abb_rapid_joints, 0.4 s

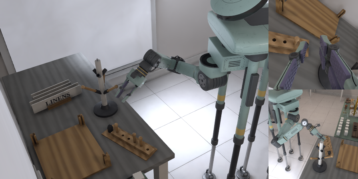R joints 77 69 -60 140 -108 80 -2, 681 -8 202, 71 34 -62, 65 -64 40, 27. Torso joints 606. Base. Camera 683 1168 1101, -5 -81 -59, -99 11 -7
MoveAbsJ [77.1,69.4,-60.0,140.2,-108.0,80.0,-2.1], vmax, fine, tool0;
g_MoveTo 27.1;
Set_torso [606.4];
Set_base [0.0,0.0,0.0];

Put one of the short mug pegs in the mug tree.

MoveAbsJ [75.3,59.2,-67.4,141.0,-118.1,76.3,11.4], vmax, fine, tool0;
Set_base [0.0,-0.2,0.0];
